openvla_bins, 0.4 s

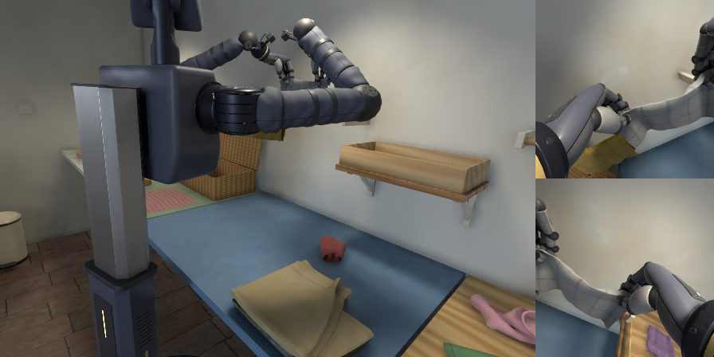R 195 -355 1083, 8 77 63, 72 -48 50, 0, tips 15 39 124, 21 53 126, 4 52 125, -12 58 121, -28 60 109. L 82 -396 1201, 37 87 34, -71 50 -50, 0, tips 16 -44 123, 22 -58 126, 4 -56 125, -12 -54 121, -27 -52 109. Base. Camera 556, 5 -96 -27

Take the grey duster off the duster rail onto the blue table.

96 166 137 124 127 133 1 128 128 128 128 127 128 128 128 128 128 128 128 128 128 128 97 166 136 123 127 134 0 128 128 128 128 128 128 128 128 128 128 128 128 127 127 128 128 128 128
